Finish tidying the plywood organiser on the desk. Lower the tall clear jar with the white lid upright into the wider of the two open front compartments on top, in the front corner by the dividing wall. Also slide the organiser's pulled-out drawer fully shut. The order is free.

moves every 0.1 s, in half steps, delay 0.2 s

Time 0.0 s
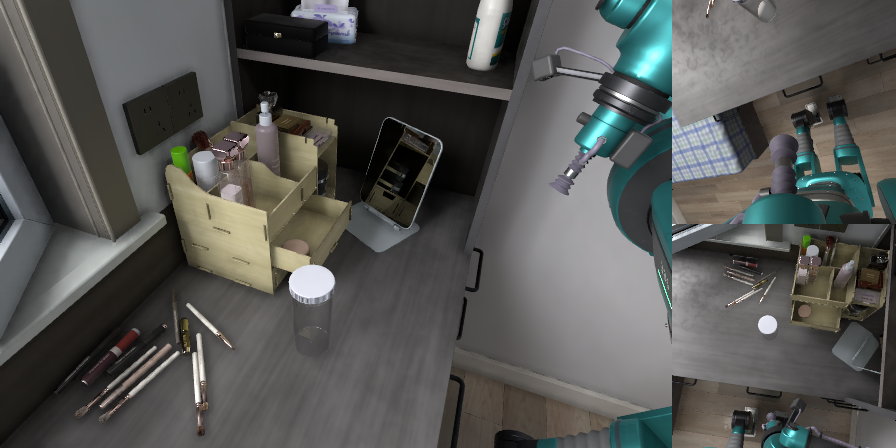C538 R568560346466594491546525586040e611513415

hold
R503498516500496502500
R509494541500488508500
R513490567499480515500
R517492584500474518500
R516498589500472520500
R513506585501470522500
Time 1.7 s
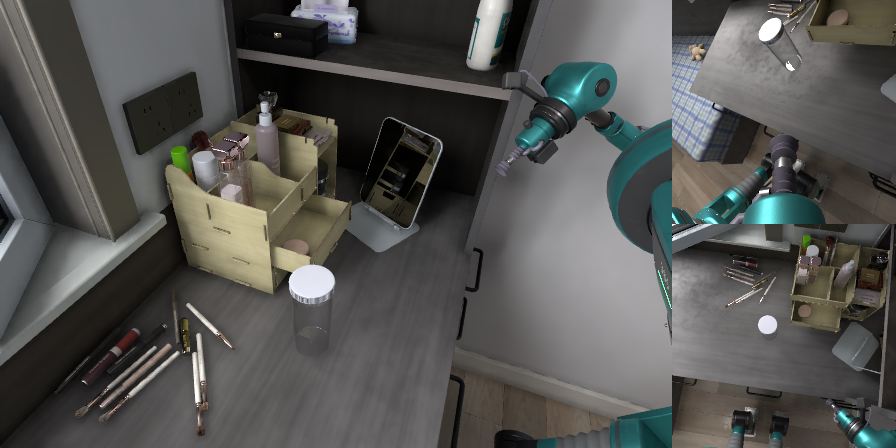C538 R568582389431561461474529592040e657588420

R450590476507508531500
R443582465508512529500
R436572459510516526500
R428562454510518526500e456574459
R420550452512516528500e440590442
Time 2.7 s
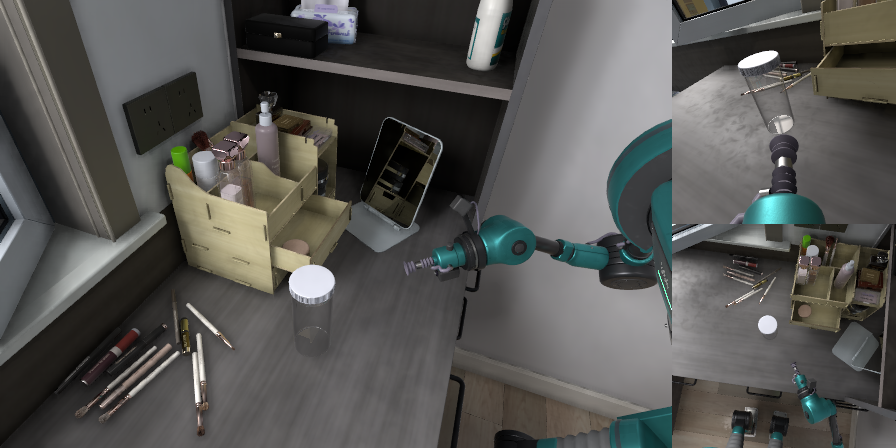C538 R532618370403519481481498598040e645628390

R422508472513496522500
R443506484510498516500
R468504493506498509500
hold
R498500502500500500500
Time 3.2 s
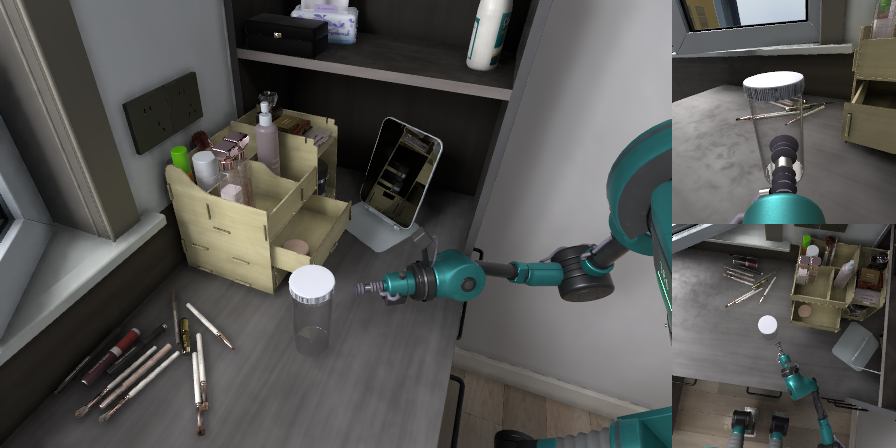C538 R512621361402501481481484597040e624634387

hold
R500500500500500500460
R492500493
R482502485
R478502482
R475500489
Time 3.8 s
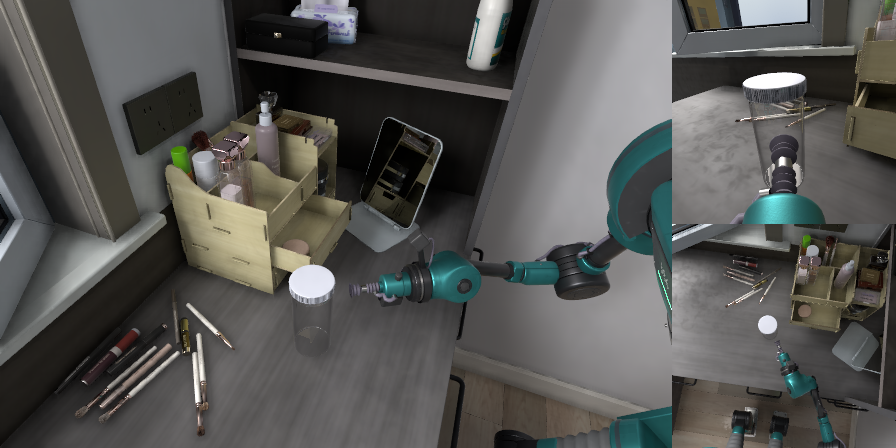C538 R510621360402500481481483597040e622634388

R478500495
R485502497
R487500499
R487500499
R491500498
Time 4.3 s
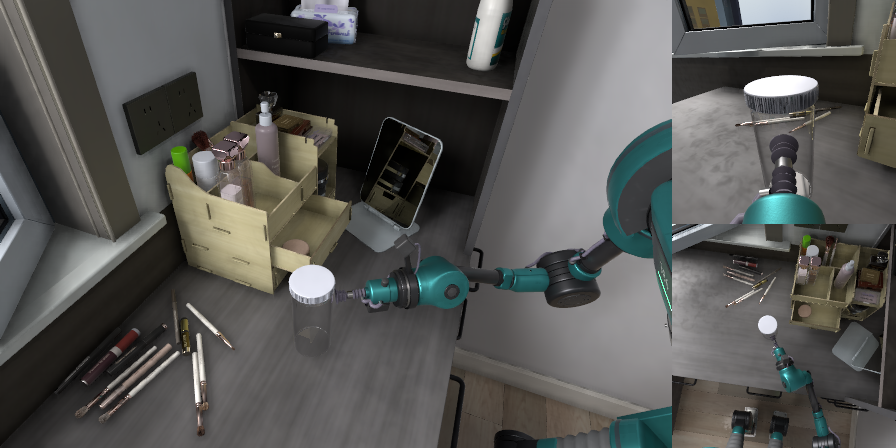C538 R505621357402500481481483597000e616635385

hold
hold
R500496502
R501476506500502500500
R504450509500506500500
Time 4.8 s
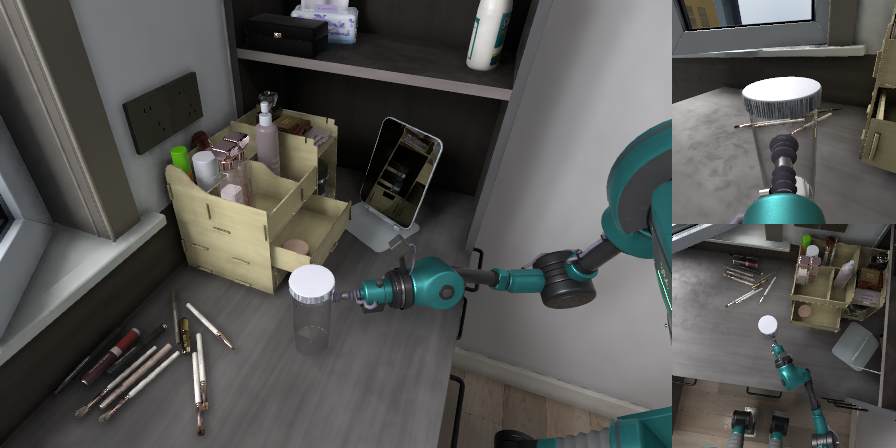C538 R503621357402500481481483597000e614636384

R507426513500508500500e491510459
R510410516500508500500
R510402518498510500500
R510400518500510500500
R509400521500510500500
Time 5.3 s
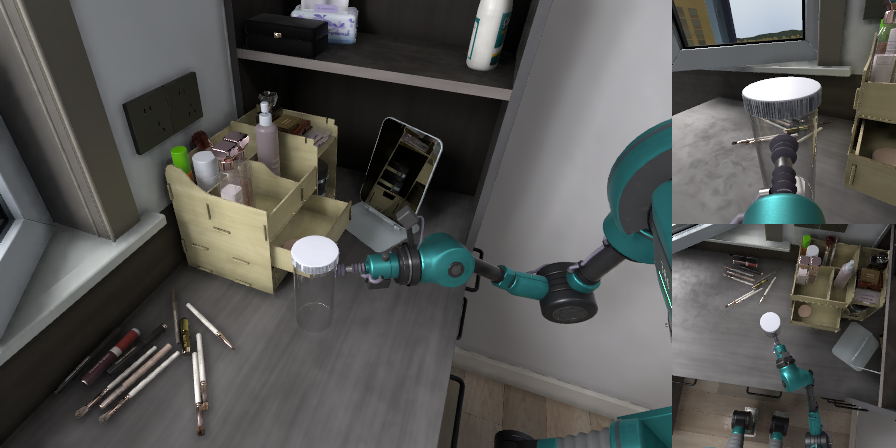C538 R504606360401500486486483598000e612637376

R507402523500510500500
R501406533500512500500
R492416545500512500500
R477438561500512500500
R467462571500512500500
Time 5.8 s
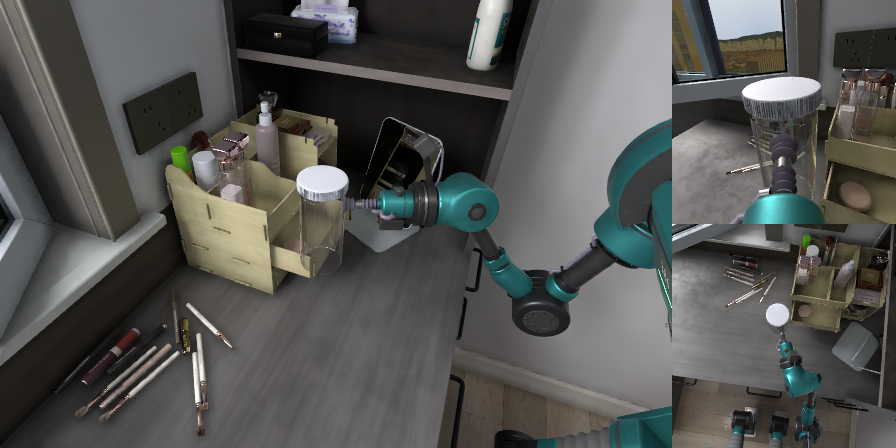C538 R506579367400500496496484599000e595635370

R460484577500510500500
R456498577500510500500
R454506578500510502500
R456506577500508502500
R458506577500508500500
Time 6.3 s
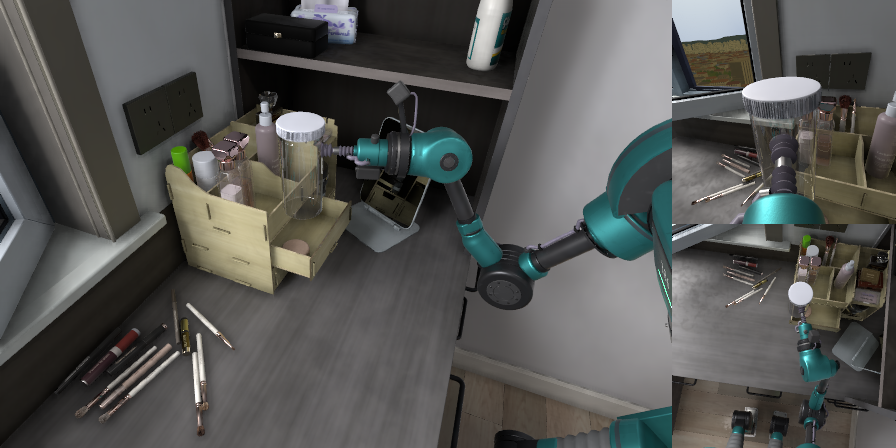C538 R496570386400501506506484598000e583627379

R459508573500508500500
R467506556500506500500
R478504538500506500500
R488502519
hold
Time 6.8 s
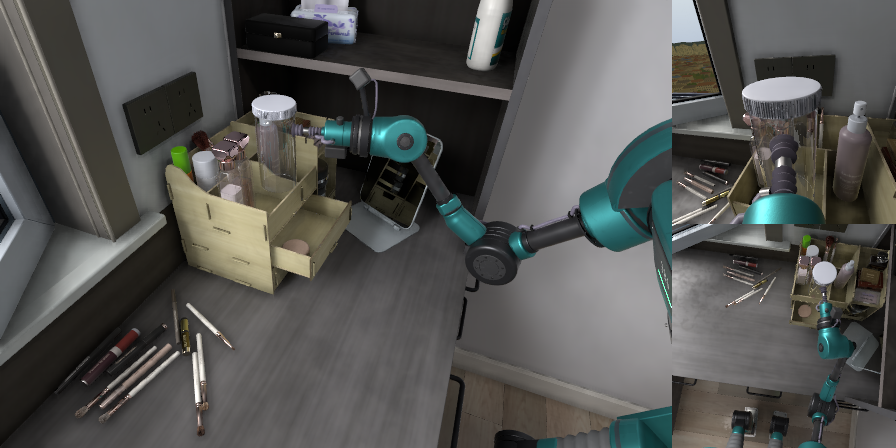C538 R485572405401501513512484598000e579621388

hold
hold
hold
R498504498
R496510499
R496516499
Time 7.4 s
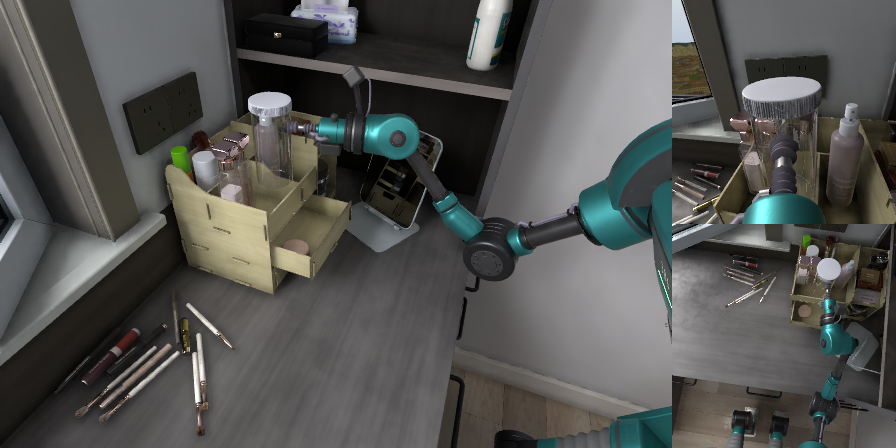C538 R483572408401500514514484598000e578621388

R498520500
R500524500
R500526500
R500536500
R500544500
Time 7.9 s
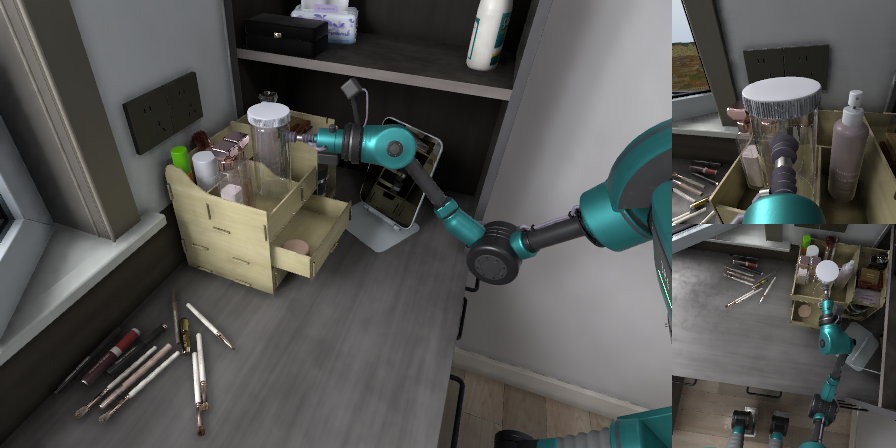C538 R483577407401500514514484598000e580622388

R500540500
R500530500
R500522500
R500516500
R500510500
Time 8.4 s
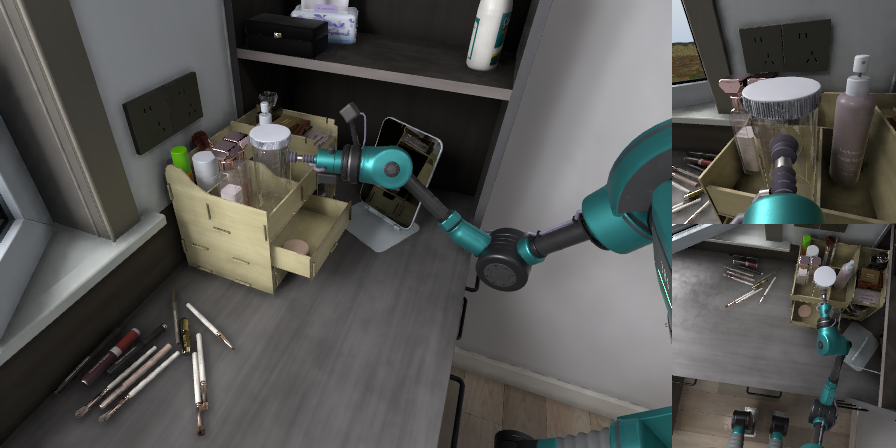C538 R482587407401500514514484598000e585626387

hold
hold
R500502500500500500530
hold
hold
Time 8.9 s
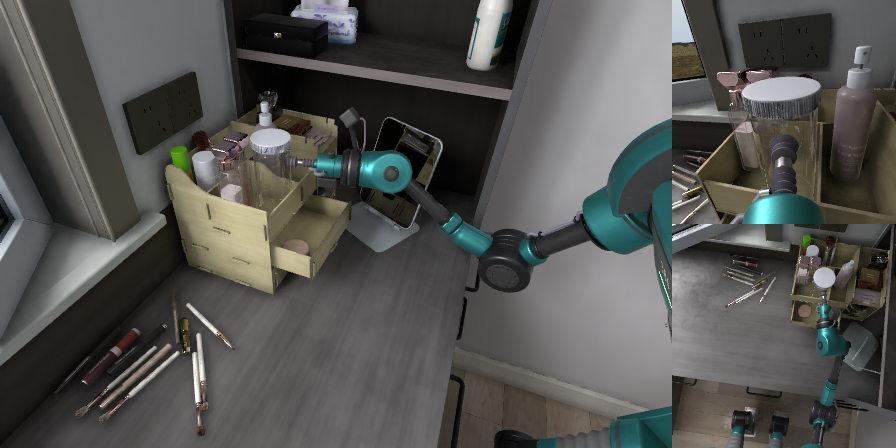C538 R483588407401500514514484598000e586626387

hold
hold
hold
R526500496
R553506488500500498500
R567526479499498486500
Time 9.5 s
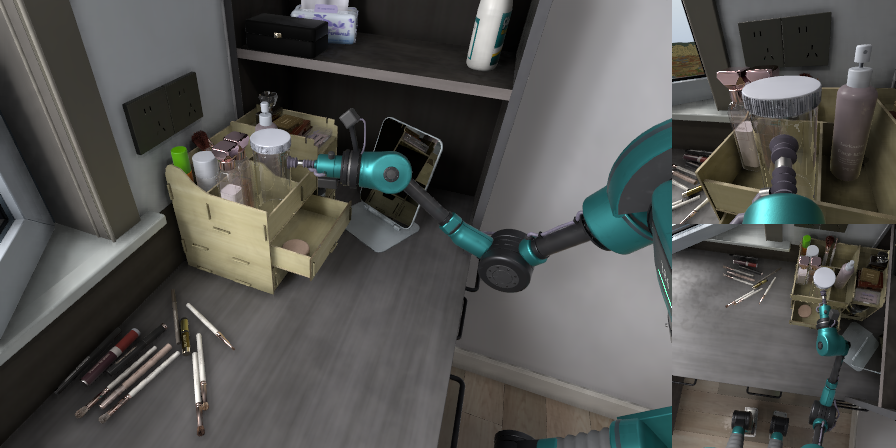C538 R483589407401500514514484598040e586626387

R571546470500496473500
R574558465501494467500
R572564466500494465500e558520485
R559574471500496463500e548516487
R540584477500496463500
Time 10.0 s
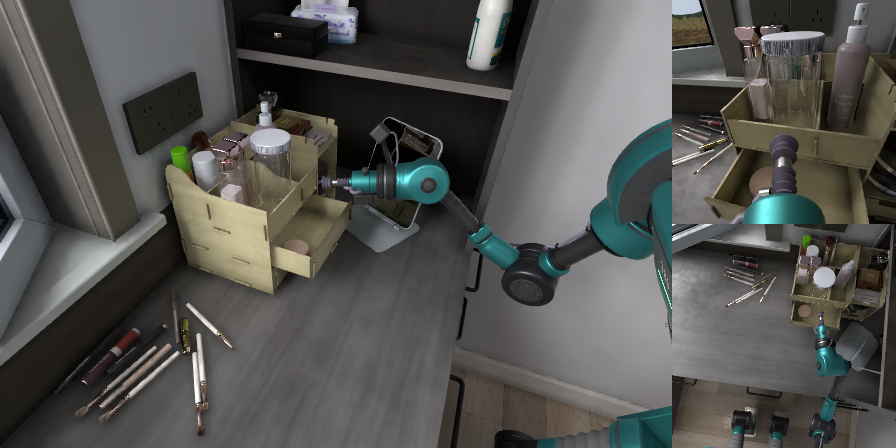C538 R500598401402517512509481598040e600633384

R520590487500494463500
R503590497501494467500
R497572503501496475500
R496550501500498482500
R498526500
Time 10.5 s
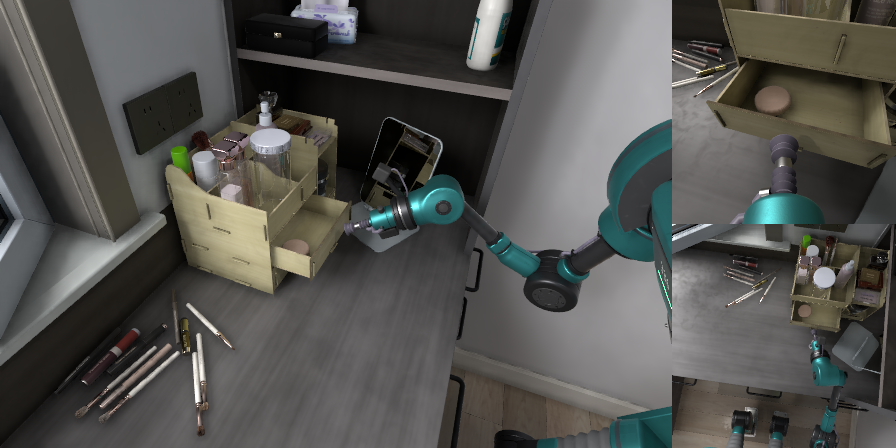C538 R510620397412547508498479598040e610635384

hold
hold
hold
R487500505
R476500511
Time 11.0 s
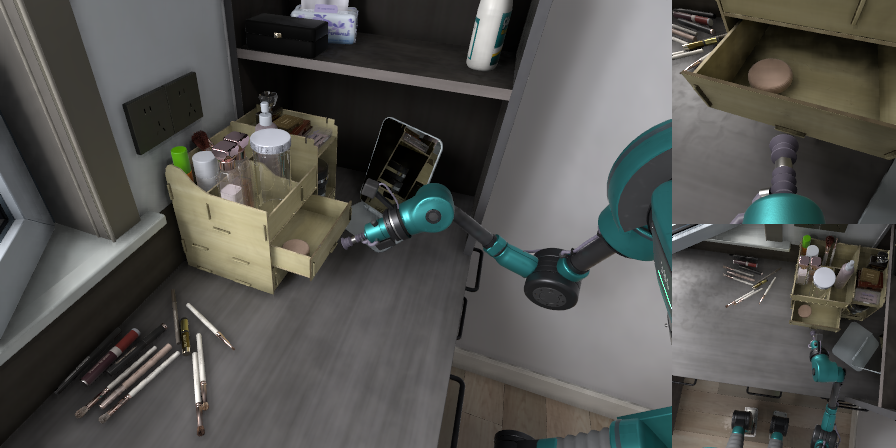C538 R509627397416554508496479598040e609635384

R470500513
R468502513e469494501
R459500517e461490500
R449500521
R446500524500500502500
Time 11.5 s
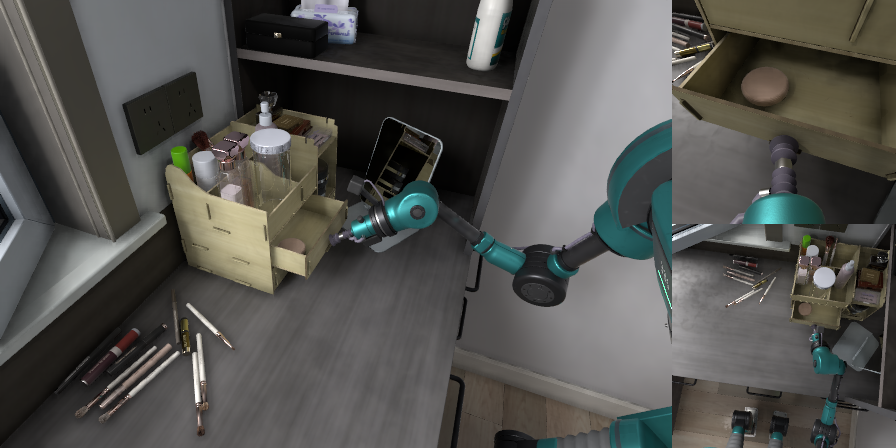C538 R502627400416554508496479598040e604634385

R448500524
R459498517
R472500512500500502500
R479500509
R481500508
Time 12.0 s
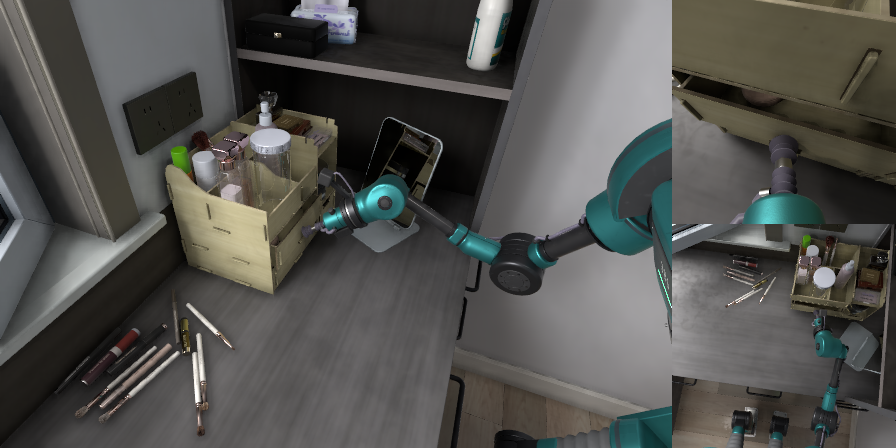C538 R489627405416553507496479598040e592629388

R489500505
hold
hold
hold
R521494491
R545484482500500498500
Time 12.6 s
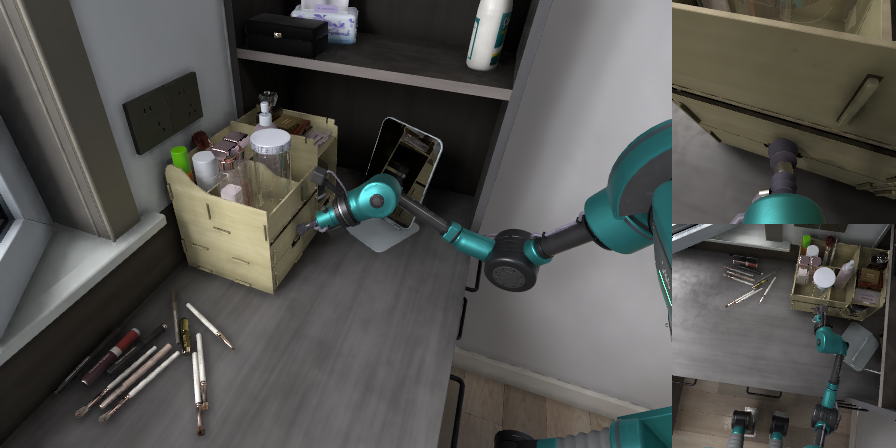C538 R486627406415553508496479598040e589627388

R560472474499500496500e537518492
R565462471e535516492
R565454471499500496500e533512501
R562450474e524504507
R549456479e514502507
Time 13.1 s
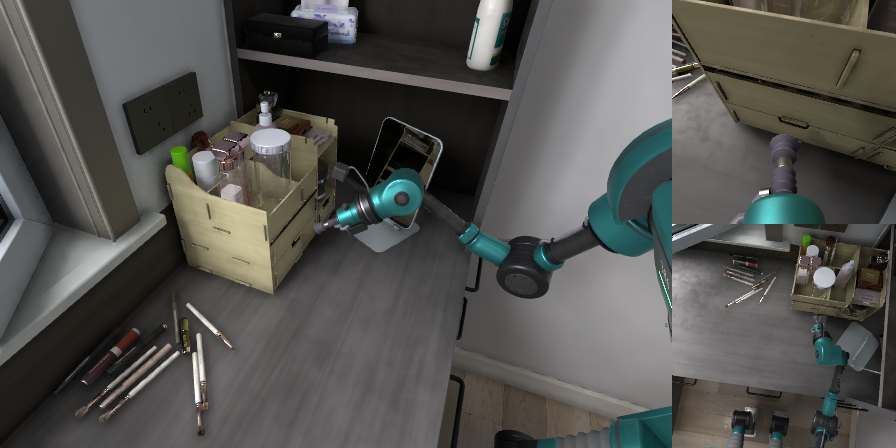C538 R498621401416554508496479598040e597631387

R533470484500500498500e507500505
R517484492
hold
hold
hold
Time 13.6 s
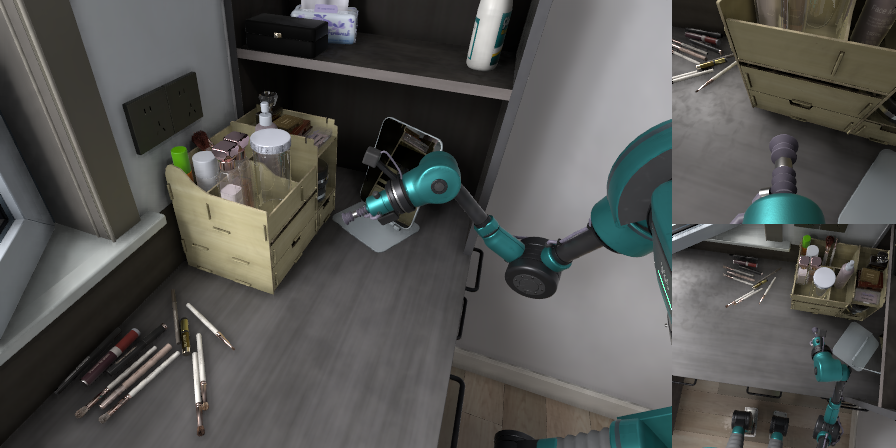C538 R509612397417555508496480598040e601632388

hold
hold
hold
hold
hold
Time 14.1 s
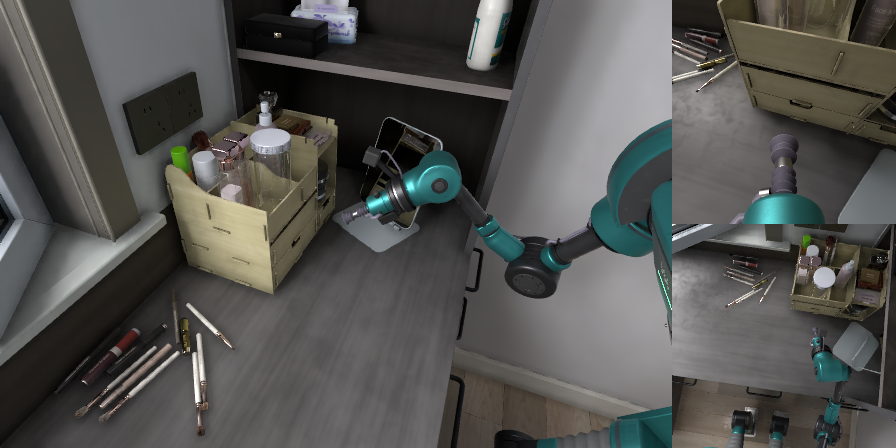C538 R509612397417556508495480598040e601632388

hold
hold
hold
hold
hold
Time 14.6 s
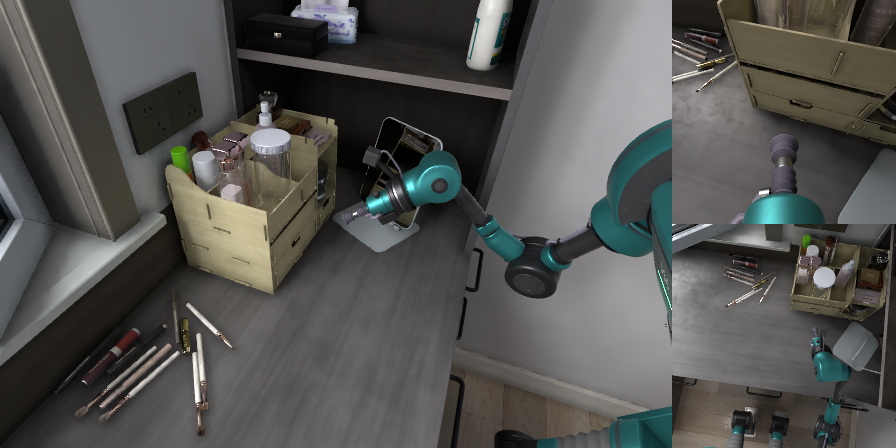C538 R509612397417556508495480598040e601632388

done
